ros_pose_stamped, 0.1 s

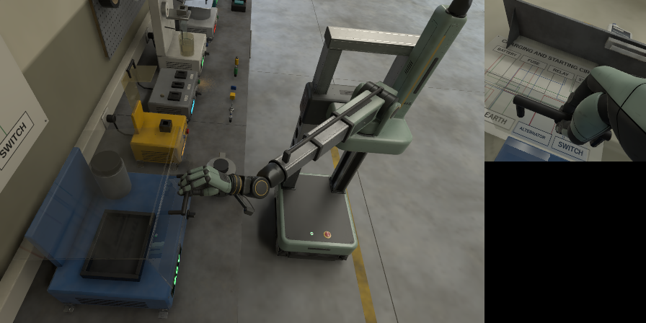R 603 -708 1225, 32 -92 -22, 0 -23 97, 0, tips 16 42 123, 22 51 126, 5 44 122, -12 47 121. Camera 1063 -580 1922, -64 4 -77, -4 100 8
pose: {position: {x: 0.6031, y: -0.7078, z: 1.2253}, orientation: {x: 0.773, y: 0.100, z: 0.128, w: 0.613}}
gripper: {position: 0.0000}
thumb: {thumb_x: 0.0156, thumb_y: 0.0416, thumb_z: 0.1229}
index: {index_x: 0.0217, index_y: 0.0512, index_z: 0.1258}
middle: {middle_x: 0.0054, middle_y: 0.0441, middle_z: 0.1216}
ring: {ring_x: -0.0123, ring_y: 0.0466, ring_z: 0.1214}

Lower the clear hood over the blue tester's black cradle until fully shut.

pose: {position: {x: 0.6034, y: -0.7043, z: 1.1841}, orientation: {x: 0.773, y: 0.101, z: 0.129, w: 0.613}}
thumb: {thumb_x: 0.0214, thumb_y: 0.0799, thumb_z: 0.0990}
index: {index_x: 0.0180, index_y: 0.0230, index_z: 0.1106}
middle: {middle_x: 0.0049, middle_y: 0.0380, middle_z: 0.1177}
ring: {ring_x: -0.0122, ring_y: 0.0466, ring_z: 0.1214}
